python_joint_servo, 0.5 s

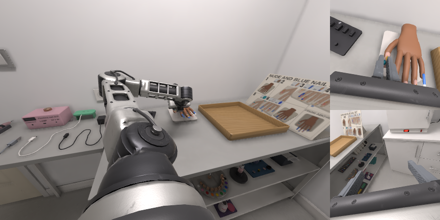R joints -4 60 47 135 -85 75 0, 379 -301 242, 76 49 -42, 55 -84 0, 110. L joints 64 114 -75 114 -133 80 98, 248 675 98, 3 74 -67, 100 -4 0, 8. Torso joints 312. Base. Head 78 27. Camera 59 90 395, 19 87 -45, 98 -21 0
right.servo_j([-0.070, 1.049, 0.812, 2.350, -1.485, 1.302, -0.004])
right.gripper.move(0.110)
left.servo_j([1.112, 1.989, -1.305, 1.982, -2.322, 1.402, 1.708])
left.gripper.move(0.008)
torso.move(0.312)
base.move(0.000, 0.000, 0.000)
head.move(1.360, 0.471)

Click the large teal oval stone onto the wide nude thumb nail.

right.servo_j([-0.069, 1.050, 0.811, 2.350, -1.485, 1.301, -0.002])
left.servo_j([1.102, 1.958, -1.309, 1.940, -2.335, 1.377, 1.704])
left.gripper.move(0.000)
